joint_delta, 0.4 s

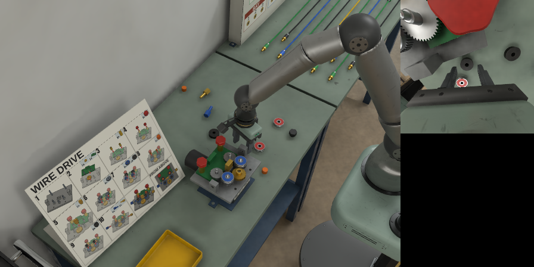R joints -10 28 12 114 -9 39 -46, 473 162 48, 0 0 -100, 96 -27 0, 49. Torso joints 482. Base. Camera 43 991 1249, 37 -51 -78, -82 -58 -1

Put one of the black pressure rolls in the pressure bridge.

R496511497503496486505500 B500500500
